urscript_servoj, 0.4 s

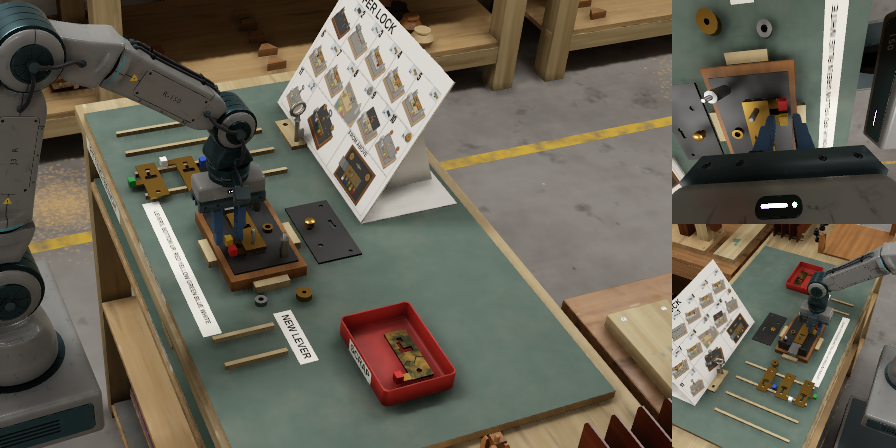R joints -2 6 1 123 0 51 -84, 433 20 950, 0 0 -100, -100 4 0, 24. Torso joints 437. Base. Camera -87 -1337 2104, 37 70 -61, 90 -43 6
servoj([-0.0280, 0.1024, 0.0247, 2.1421, -0.0012, 0.8988, -1.4727])
rq_move(199)
set_torso([0.437])
set_base([0.000, 0.000, 0.0000])

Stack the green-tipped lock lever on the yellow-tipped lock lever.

servoj([-0.0482, 0.0469, 0.0410, 2.1003, -0.0005, 0.9958, -1.4366])
set_base([0.000, 0.000, -0.0002])
